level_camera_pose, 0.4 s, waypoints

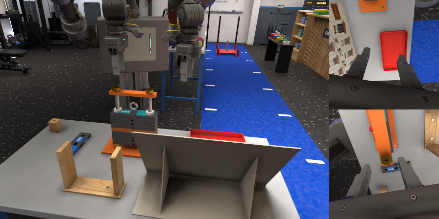R -163 245 830, 0 100 0, -14 0 -99, 50. L 85 268 835, 0 100 0, 44 0 90, 50. Base. Camera 591, 1 44 90, 100 -1 0
R459561458500600500486500401050 L521567459500600500544500590050 B500500500

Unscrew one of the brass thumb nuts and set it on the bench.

R457569458500600500437500423050 L521567459500600500543500590050
